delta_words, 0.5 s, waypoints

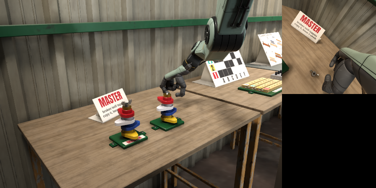R 148 369 1088, -1 100 1, -80 -2 60, 17, tips 22 31 128, 23 82 130, 8 52 89, -13 49 80. Base. Camera 427, -1 31 95, 100 3 0

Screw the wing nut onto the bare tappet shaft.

R right 10 down 22 away 4 ccw 7 close 1t500500500i500500500m500500500r500500499 B500500500
